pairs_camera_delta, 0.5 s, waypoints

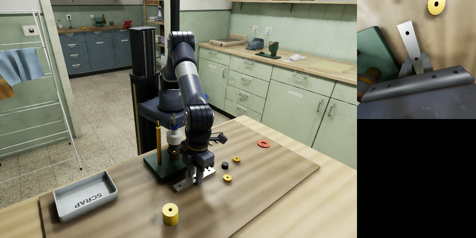R 55 192 715, -1 88 48, 57 40 -71, 28. Base. Camera 1360, 1 -88 -48

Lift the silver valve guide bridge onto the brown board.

position x=+0 y=+2 z=+2 rotation rx=+0.1 ry=+0.0 rz=+0.0 grip=+14 | base forward=+0 left=+0 turn_left=+0.0
